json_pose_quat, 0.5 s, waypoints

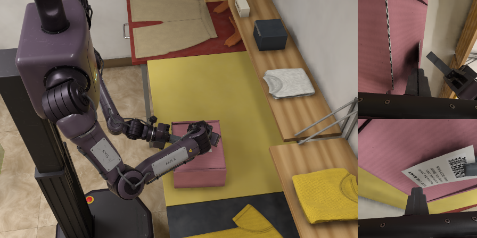R 521 -27 158, 30 45 -84, -83 56 1, 0. L 425 -13 140, 94 -27 -22, 22 -2 97, 0. Base. Camera 272 -982 1397, 9 65 -75, 99 -14 -1
{"right": {"position": [0.521, -0.027, 0.158], "rotation": [0.247, -0.447, 0.849, 0.136], "gripper": 0.000}, "left": {"position": [0.425, -0.013, 0.140], "rotation": [0.507, 0.616, 0.481, 0.364], "gripper": 0.000}, "base": [0.000, 0.000, 0.000]}

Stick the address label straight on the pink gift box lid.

{"right": {"position": [0.522, -0.025, 0.142], "rotation": [0.247, -0.446, 0.850, 0.136]}, "left": {"position": [0.426, -0.013, 0.135], "rotation": [0.468, 0.642, 0.514, 0.324]}}
